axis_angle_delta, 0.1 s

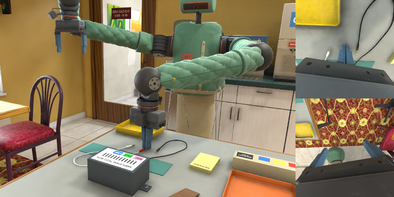R 782 -454 298, 0 0 -100, 0 -100 0, 110. L 981 -51 13, 0 0 -100, 37 93 0, 2. Camera 1663 153 334, -93 -28 -23, -29 96 3

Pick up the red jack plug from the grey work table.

right position: 0.1 0.2 -0.1; rotation: 0.86 -0.50 0.00 0.4; gripper: 7.0
left position: 0.0 0.0 0.2; gripper: 0.0
